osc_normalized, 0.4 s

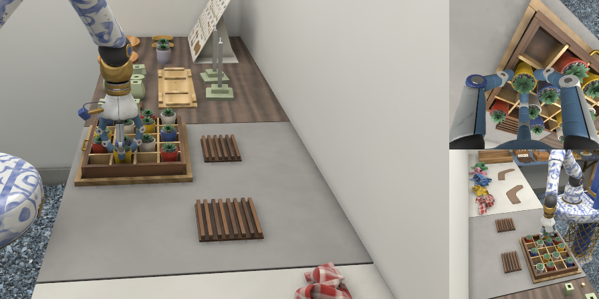R 374 280 70, 0 0 -100, -4 100 0, 39, tips 0 -28 145, 24 13 145, -24 14 146. Base. Camera 477 -896 639, 12 89 -44, 99 -12 2

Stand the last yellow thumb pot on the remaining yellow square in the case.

[0.002, 0.003, -0.019, 0.000, 0.000, 0.000, 0.66, 0.000, 0.000, 0.000, 0.000, 0.000, 0.000, 0.000, 0.000, 0.000, 0.000, 0.000, 0.000]
